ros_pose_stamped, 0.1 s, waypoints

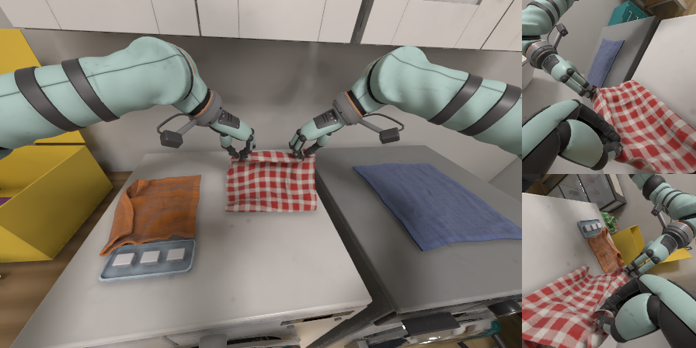R 580 -172 251, 33 0 -94, 0 100 0, 0, tips 13 37 102, 17 50 104, 4 48 104. L 588 -15 251, 34 0 -94, 0 100 0, 0, tips 14 -36 102, 18 -48 105, 4 -47 105. Base. Head -8 22. Camera 246 -14 474, 76 -13 -63, -13 -99 4
right_pose: {position: {x: 0.5800, y: -0.1717, z: 0.2510}, orientation: {x: -0.001, y: 0.986, z: 0.000, w: 0.168}}
right_gripper: {position: 0.0000}
right_thumb: {thumb_x: 0.0133, thumb_y: 0.0374, thumb_z: 0.1021}
right_index: {index_x: 0.0168, index_y: 0.0503, index_z: 0.1042}
right_middle: {middle_x: 0.0039, middle_y: 0.0482, middle_z: 0.1038}
left_pose: {position: {x: 0.5879, y: -0.0154, z: 0.2511}, orientation: {x: 0.002, y: 0.985, z: 0.002, w: 0.171}}
left_gripper: {position: 0.0000}
left_thumb: {thumb_x: 0.0137, thumb_y: -0.0357, thumb_z: 0.1022}
left_index: {index_x: 0.0175, index_y: -0.0475, index_z: 0.1047}
left_middle: {middle_x: 0.0040, middle_y: -0.0469, middle_z: 0.1045}
base: {forward: 0.0000, left: 0.0000, turn_left: 0.000}
head: {pan: -0.139, tilt: 0.385}

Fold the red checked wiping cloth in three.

right_pose: {position: {x: 0.6019, y: -0.1733, z: 0.2485}, orientation: {x: 0.001, y: 0.988, z: -0.002, w: 0.152}}
right_gripper: {position: 0.0008}
right_thumb: {thumb_x: 0.0147, thumb_y: 0.0452, thumb_z: 0.0989}
right_index: {index_x: 0.0173, index_y: 0.0430, index_z: 0.1018}
right_middle: {middle_x: 0.0040, middle_y: 0.0459, middle_z: 0.1028}
left_pose: {position: {x: 0.6098, y: -0.0170, z: 0.2498}, orientation: {x: 0.001, y: 0.982, z: -0.001, w: 0.191}}
left_thumb: {thumb_x: 0.0147, thumb_y: -0.0437, thumb_z: 0.0986}
left_index: {index_x: 0.0169, index_y: -0.0378, index_z: 0.1008}
left_middle: {middle_x: 0.0040, middle_y: -0.0438, middle_z: 0.1031}
base: {forward: -0.0003, left: 0.0000, turn_left: -0.001}
head: {pan: -0.142, tilt: 0.385}
